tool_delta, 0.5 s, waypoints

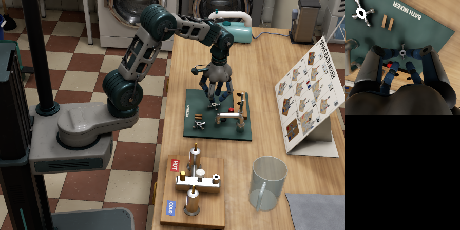R 207 1149 1536, 0 100 0, 44 0 90, 32, tips 0 -25 158, 25 0 158, 0 26 158, -25 0 158. Base. Camera 1221, 2 63 77, 100 -3 0

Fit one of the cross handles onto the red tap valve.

R501500543500500498499t500500500i500500500m500500500r500500501 B500500500
